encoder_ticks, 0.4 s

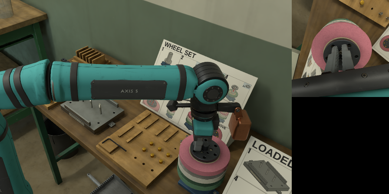R joints 58 -1 96 0 85 9, 369 -495 1007, 0 0 -100, 92 38 0, 9. Base. Camera -211 -608 1644, 70 34 -62, 44 -90 0
2709,2032,3144,2048,3015,2155,9,0,0,2048

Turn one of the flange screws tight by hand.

2705,2036,3140,2049,3016,2695,6,0,0,2048
